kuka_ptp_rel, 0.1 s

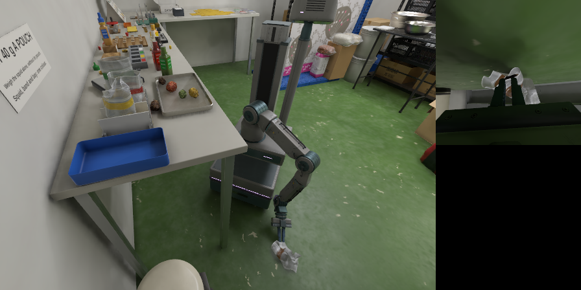R joints -67 103 -8 90 38 -60 16, 408 335 38, 78 28 -56, -35 94 -2, 10. Torso joints 85. Base. Camera 1029 191 1236, -69 -30 -66, -40 92 0

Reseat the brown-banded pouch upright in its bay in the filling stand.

PTP_REL {A1 0.98, A2 -3.14, A3 0.03, A4 2.83, A5 -2.04, A6 2.58, A7 0.28}
GRIP(15.5)
